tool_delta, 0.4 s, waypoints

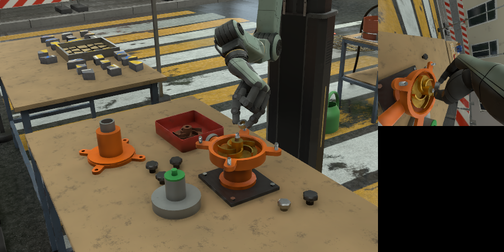R 124 472 1075, -36 82 -44, 75 -3 -66, 10, tips 19 35 148, 21 76 150, 8 53 78, -13 50 70. Base. Camera 1440, -2 41 91, 100 5 0

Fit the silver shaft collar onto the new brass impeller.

R486501509504474502490t501505499i500494498m500500499r500501499
